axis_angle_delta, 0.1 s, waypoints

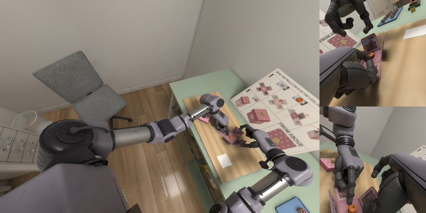R 663 -73 89, 6 46 -89, 56 72 41, 34, tips 15 13 112, 24 80 114, 5 44 74, -11 40 66, -27 38 59. L 637 23 1, -5 -27 -96, -37 90 -23, 0, tips 32 -78 94, 26 -110 121, 5 -40 64, -11 -37 59, -27 -36 54. Base. Camera 198 55 681, 28 41 -87, 82 -57 0

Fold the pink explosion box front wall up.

right position: -0.2 -0.9 0.3; rotation: 0.24 0.60 -0.77 7.2; gripper: 4.7; thumb: 0.0 -1.1 1.2; index: 0.0 0.8 1.2; middle: 0.0 0.0 -0.1; ring: 0.0 0.0 0.0; little: 0.0 0.0 0.0
left position: -0.3 0.0 -0.4; rotation: 0.84 0.36 0.40 1.2; thumb: 0.0 0.0 0.0; index: 0.0 0.4 0.2; middle: 0.0 0.1 0.1; ring: 0.0 0.0 0.0; little: 0.0 0.0 0.0
base: 0.0 0.0 0.0
